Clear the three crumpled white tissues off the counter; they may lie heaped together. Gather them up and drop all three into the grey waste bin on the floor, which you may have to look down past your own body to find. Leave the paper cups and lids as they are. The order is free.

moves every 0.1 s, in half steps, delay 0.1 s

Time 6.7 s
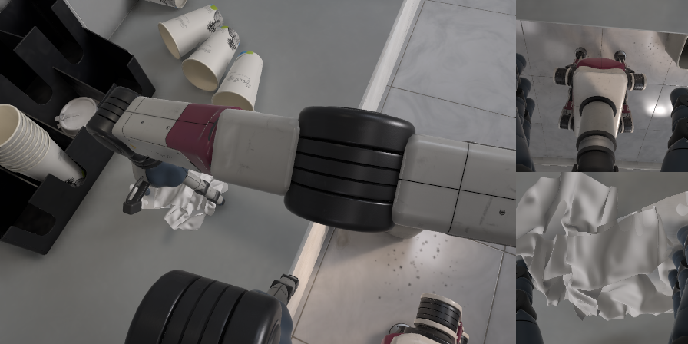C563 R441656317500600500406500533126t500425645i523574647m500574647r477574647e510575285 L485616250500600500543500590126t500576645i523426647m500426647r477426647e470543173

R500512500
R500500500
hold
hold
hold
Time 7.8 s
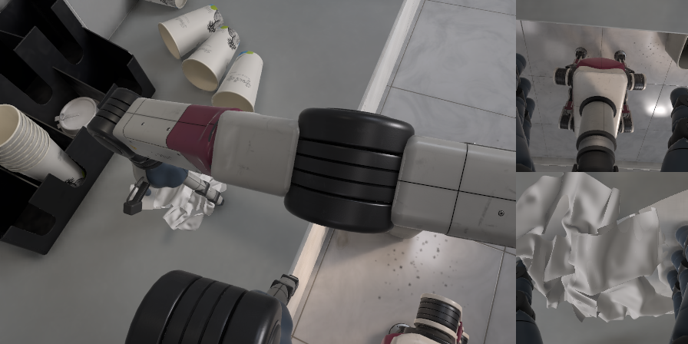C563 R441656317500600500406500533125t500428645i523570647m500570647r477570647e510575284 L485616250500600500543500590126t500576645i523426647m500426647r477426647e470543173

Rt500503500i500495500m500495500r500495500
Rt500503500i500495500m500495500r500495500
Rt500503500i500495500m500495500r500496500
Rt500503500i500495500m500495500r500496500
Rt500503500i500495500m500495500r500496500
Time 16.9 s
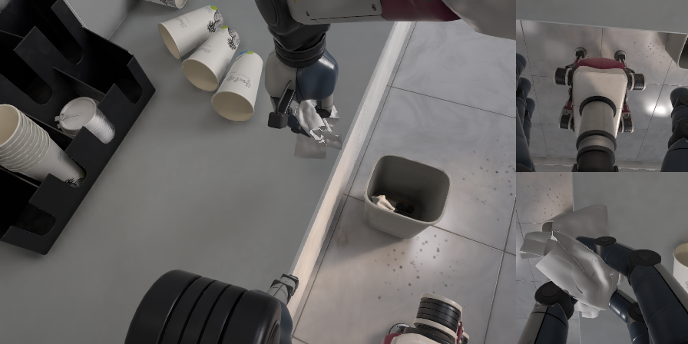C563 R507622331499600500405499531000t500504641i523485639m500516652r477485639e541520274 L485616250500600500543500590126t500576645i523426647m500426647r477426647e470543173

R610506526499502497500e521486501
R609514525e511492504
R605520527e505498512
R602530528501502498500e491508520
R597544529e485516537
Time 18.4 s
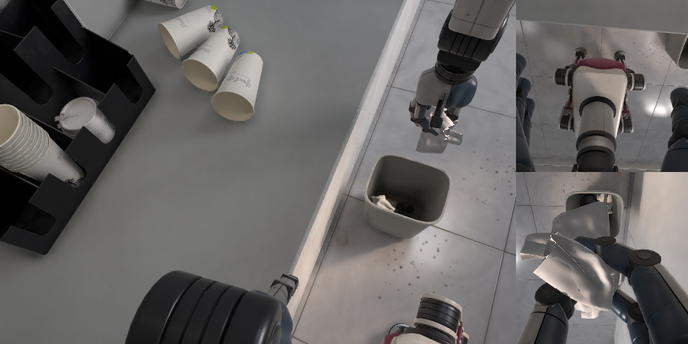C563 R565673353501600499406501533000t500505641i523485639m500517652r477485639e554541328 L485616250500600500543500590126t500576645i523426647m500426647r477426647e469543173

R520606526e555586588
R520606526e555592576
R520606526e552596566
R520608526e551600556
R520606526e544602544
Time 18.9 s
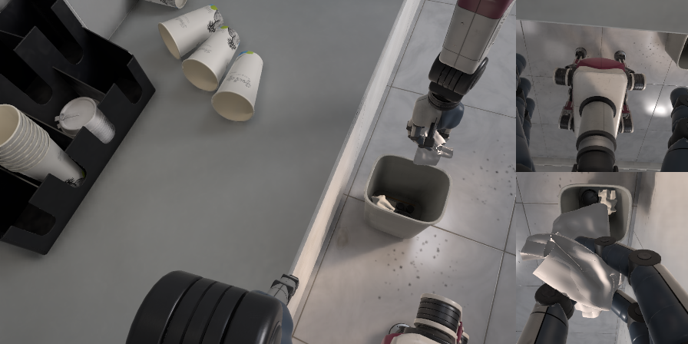C563 R570702360501600499406501533000t500504641i523485639m500516652r477485639e565566346 L485616250500600500543500590126t500576645i523426647m500426647r477426647e470543173

R521606524e536602533
R518606525e528606523
R516606524e521608512
R517606522502500501500e512610503
R516608521e505614491
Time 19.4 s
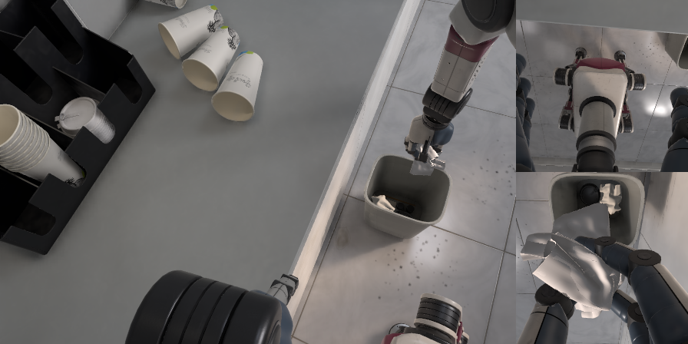C563 R575731365501600499406501533000t500505641i523485639m500517652r477485639e569595351 L485615250500600500543500590126t500576645i523426647m500426647r477426647e470543173

R514608520e500618481
R511608521e498622468
R510608518502500501500e500628456
R509602512
R506592510
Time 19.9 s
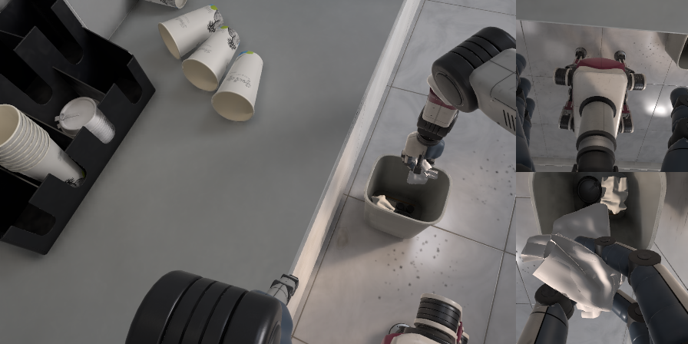C563 R580760370502600500406502533000t500505640i523485639m500517652r477485639e568628341 L485616250500600500543500590126t500576645i523426647m500426647r477426647e470543173

R505574508
R501556503
R497532501
L500500500
hold
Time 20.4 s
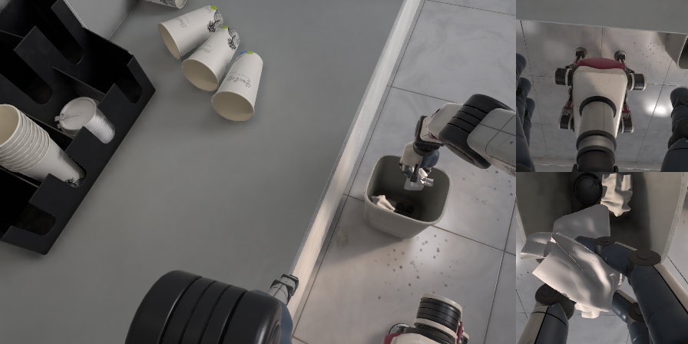C563 R580772372501600500406501533000t500505641i523485639m500517652r477485639e573646330 L485616250500600500543500590126t500576645i523426647m500426647r477426647e470543173

R499502497
hold
R498500499
hold
Rt500514489i500504501m500469486r500503501
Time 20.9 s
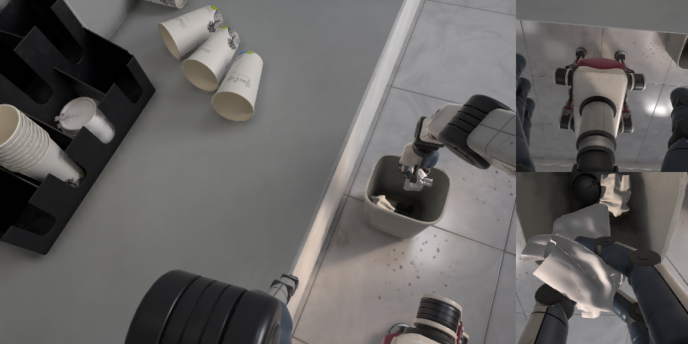C563 R580772371501600500406501534000t500505640i523485639m500517652r477485639e573645330 L485616250500600500543500590126t500576645i523426647m500426647r477426647e470543173

R500498500t500495500i500519506m500485492r500519506
Rt500490503i500520507m500488493r500519507
R500496500t500478505i500523506m500501495r500523506
R500496500t500487505i500512504m500493496r500512504
R500496500t500480501i500514502m500503497r500515502
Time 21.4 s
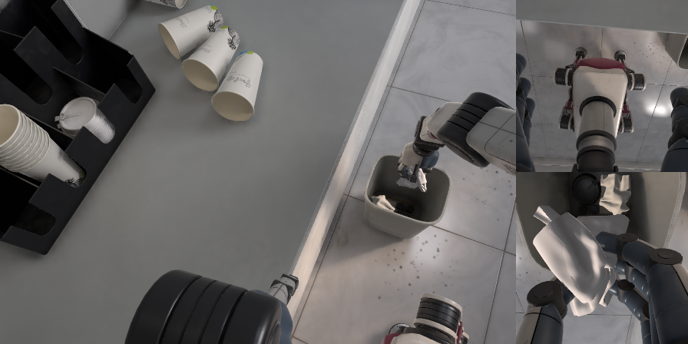C563 R580771371501600500406501534006t500489646i523508646m500513647r477508646e573644331 L485616250500600500543500590126t500576645i523426647m500426647r477426647e470543173

R500496500t500496499i500504501m500499500r500505501
Rt500491499i500511500m500509500r500511500
R500496500t500497500i500505500m500506501r500505500
Rt500489500i500513500m500513500r500513500
R500496500t500482500i500518500m500518500r500518500
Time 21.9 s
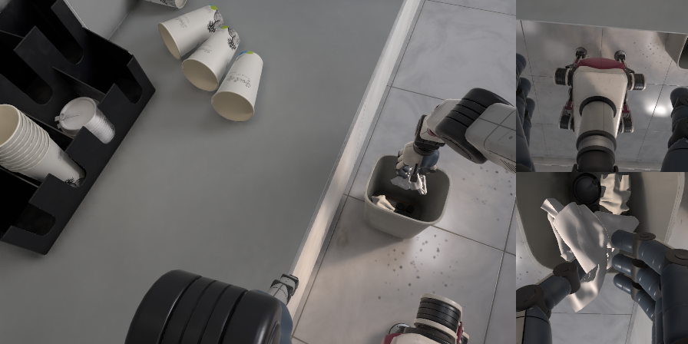C563 R580770371501600500406501534023t500479645i523519647m500519647r477520647e572643332 L485616250500600500543500590126t500576645i523426647m500426647r477426647e470543173

R500496500t500475500i500524500m500524500r500524500
R500486500t500472500i500528500m500528500r500527500
R500466500497500501500t500471500i500529500m500529500r500528500
R501442498494500503500t500469499i500527500m500527500r500527500
R502422492492500502500t500473499i500520500m500520500r500521500e494402557
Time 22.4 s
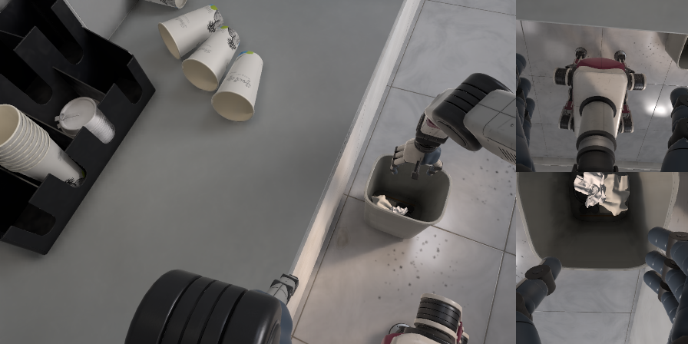C563 R580763371500600499406500533097t500443646i523558648m500557647r477557648e569634338 L485616250500600500543500590126t500576645i523426647m500426647r477426647e470543173

R502408485491500504500t500480498m500512500r500512500e502386559
R503400476491500504500t500489499i500510499m500510499r500510499e507382551
R506408471489500503500i500506499e509396536
R503426472491500504500t500499500
R503452479r500501500
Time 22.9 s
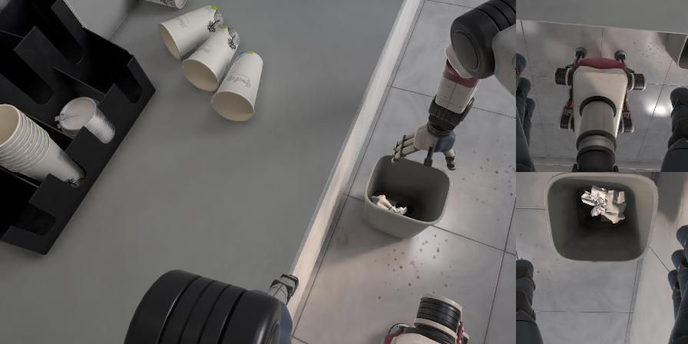C563 R581740365496600492406499533126t500424645i523574647m500574646r477574647e572605350 L485616250500600500543500590126t500576645i523426647m500426647r477426647e470543173

R503478490496500500500
hold
R500500500
hold
hold
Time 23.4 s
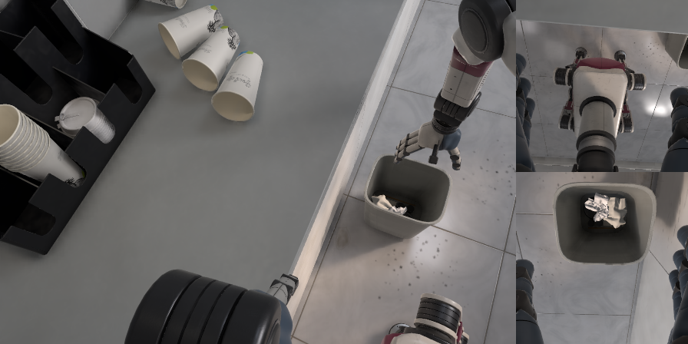C563 R581737364496599490406500533126t500424645i523574646m500574646r477574647e572602351 L485616250500600500543500590126t500576645i523426647m500426647r477426647e470543173

hold
hold
hold
hold
hold
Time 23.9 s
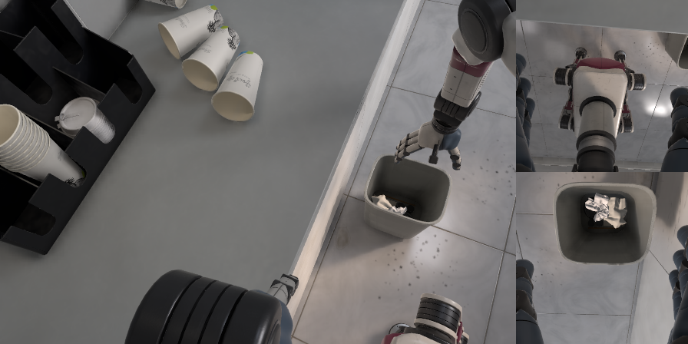C563 R581737364496599490406500533126t500424645i523574646m500574646r477574647e572602351 L485616250500600500543500590126t500576645i523426647m500426647r477426647e470543173

hold
hold
hold
hold
hold
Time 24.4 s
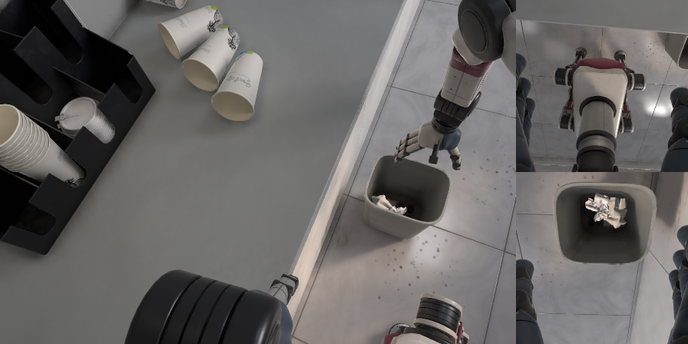C563 R581737364496599490406500533126t500424645i523574646m500574646r477574647e572602351 L485616250500600500543500590126t500576645i523426647m500426647r477426647e470543173

done
